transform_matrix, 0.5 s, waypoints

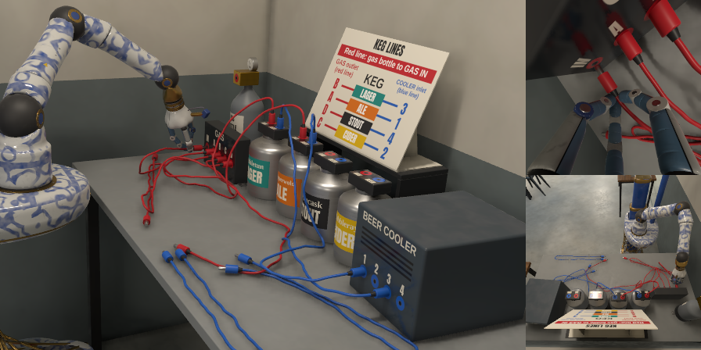R 606 250 828, 35 15 -92, -85 -35 -39, 4, tips 0 -4 148, 16 9 146, -4 6 147. Base. Camera -202 -1684 1478, 46 82 -33, 88 -47 6
matrix: 0.382 -0.853 0.354 0.606 -0.924 -0.350 0.153 0.250 -0.006 -0.386 -0.923 0.828; gripper: 0.004; thumb: 0.000 -0.004 0.148; index: 0.016 0.009 0.146; middle: -0.004 0.006 0.147
base: 0.000 0.000 0.000

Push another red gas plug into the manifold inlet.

matrix: 0.378 -0.850 0.366 0.616 -0.926 -0.348 0.148 0.250 0.002 -0.395 -0.919 0.828; gripper: 0.000; thumb: 0.000 0.005 0.144; index: 0.011 0.006 0.144; middle: 0.001 -0.001 0.143
